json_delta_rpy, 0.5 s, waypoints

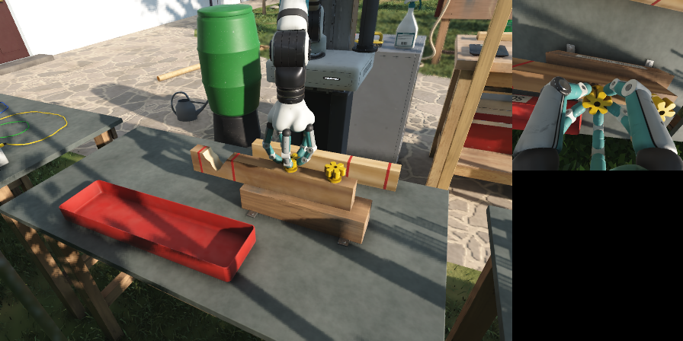R 568 155 175, 0 0 -100, 69 72 0, 36, tips 0 -29 146, 26 -8 146, 13 20 146, -13 20 145, -28 -8 146. Base. Camera 1178 403 584, -72 -41 -56, -46 89 -6

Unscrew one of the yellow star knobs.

{"arm": {"position": {"x": 0.4, "y": -1.0, "z": 1.2}, "rotation": {"roll": -0.3, "pitch": 0.1, "yaw": 61.8}, "grip": 0.13, "thumb": {"thumb_x": 0.0, "thumb_y": 19.9, "thumb_z": -10.0}, "index": {"index_x": -28.0, "index_y": 6.2, "index_z": -15.1}, "middle": {"middle_x": -7.9, "middle_y": -22.1, "middle_z": -13.0}, "ring": {"ring_x": 8.0, "ring_y": -21.1, "ring_z": -12.0}, "little": {"little_x": 25.7, "little_y": 6.7, "little_z": -13.9}}, "base": {"forward": 0.0, "left": 0.1, "turn_left": 0.0}}
